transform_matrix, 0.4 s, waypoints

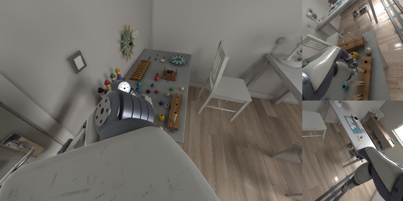R 621 66 1240, 0 0 -100, 100 0 0, 96, tips 15 -12 123, 21 106 124, 4 106 125, -13 107 122, -28 104 102. L 175 453 890, 0 0 -100, -98 22 0, 3, tips 15 -36 124, 23 -53 125, 6 -55 125, -10 -40 59, -21 -40 54. Base. Head 71 48. Camera 76 74 1435, 22 63 -75, 94 -33 0
right matrix: 0.000 1.000 0.000 0.621 1.000 0.000 0.000 0.066 0.000 0.000 -1.000 1.240; gripper: 0.096; thumb: 0.015 -0.012 0.123; index: 0.021 0.106 0.124; middle: 0.004 0.106 0.125; ring: -0.013 0.107 0.122; little: -0.028 0.104 0.102
left matrix: -0.219 -0.976 0.005 0.175 -0.976 0.219 0.003 0.453 -0.004 -0.004 -1.000 0.890; gripper: 0.003; thumb: 0.015 -0.036 0.124; index: 0.023 -0.053 0.125; middle: 0.006 -0.055 0.125; ring: -0.010 -0.040 0.059; little: -0.021 -0.040 0.054
base: 0.000 0.000 0.000
head: 1.231 0.842

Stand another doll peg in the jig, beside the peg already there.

right matrix: -0.001 1.000 0.000 0.621 1.000 0.001 0.000 0.066 0.000 0.000 -1.000 1.240
left matrix: -0.220 -0.976 0.004 0.252 -0.976 0.220 0.003 0.449 -0.004 -0.003 -1.000 0.913; gripper: 0.000; thumb: 0.017 -0.047 0.120; index: 0.022 -0.047 0.123; middle: 0.005 -0.050 0.122; ring: -0.010 -0.042 0.056; little: -0.021 -0.041 0.051
